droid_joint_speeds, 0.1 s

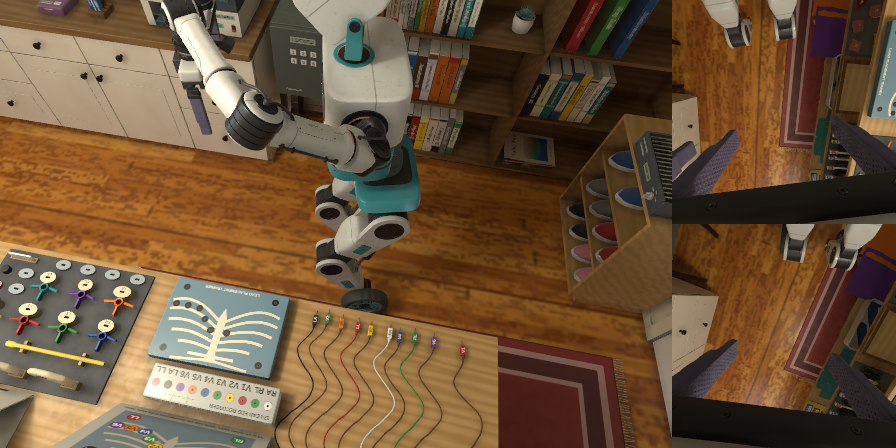R joints 126 30 -100 87 -59 100 -123, 450 -139 346, 0 0 -100, 0 100 0, 128. L joints 131 21 -102 83 -53 98 -119, 433 82 369, 0 0 -100, 0 100 0, 128. Torso joints 318. Base. Camera 160 919 1145, -4 -53 -84, -100 3 2

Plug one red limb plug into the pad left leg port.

[0.01, 0.00, 0.00, 0.01, 0.00, 0.00, 0.01, 0.00, 0.01, 0.02, 0.00, 0.02, 0.00, 0.00, 0.01, 0.00, 0.000, 0.162, 0.007, 0.61]
